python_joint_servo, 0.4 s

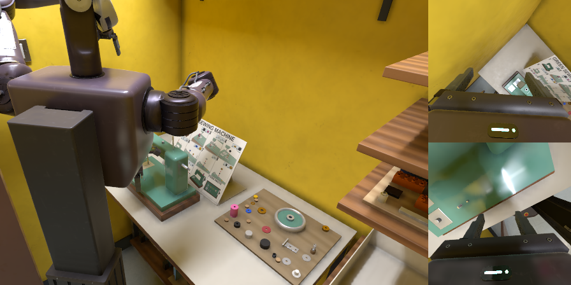R joints 89 8 -118 114 -65 -13 -100, 292 -3 105, 1 0 -100, -92 -40 -1, 65. L joints 148 27 -129 79 -74 35 137, 601 216 554, 38 -1 -92, -1 -100 1, 110. Torso joints 806. Base. Camera -601 -372 822, 87 7 -48, 11 -99 6
right.servo_j([1.547, 0.137, -2.051, 1.991, -1.137, -0.225, -1.738])
right.gripper.move(0.065)
left.servo_j([2.575, 0.465, -2.259, 1.380, -1.291, 0.605, 2.383])
left.gripper.move(0.110)
torso.move(0.806)
base.move(0.000, 0.000, 0.000)

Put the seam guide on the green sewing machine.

right.servo_j([1.496, 0.350, -2.143, 2.278, -1.138, -0.431, -1.395])
left.servo_j([2.574, 0.463, -2.259, 1.379, -1.291, 0.605, 2.383])
